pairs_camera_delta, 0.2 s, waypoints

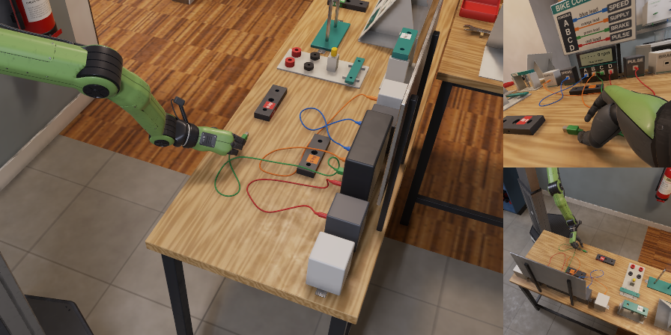R -43 -74 1504, 45 6 89, 86 24 -45, 11, tips 15 28 125, 15 65 125, 6 43 74, -10 40 66. Base. Camera 1042, 0 -71 -71

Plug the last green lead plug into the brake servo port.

position x=+9 y=-4 z=+16 rotation rx=-0.7 ry=-1.7 rz=+0.3 grip=+1 thumb thumb_x=+0 thumb_y=+0 thumb_z=+0 index index_x=+0 index_y=+0 index_z=+0 middle middle_x=+0 middle_y=+0 middle_z=+0 ring ring_x=+0 ring_y=+0 ring_z=+0 | base forward=+0 left=+0 turn_left=+0.0
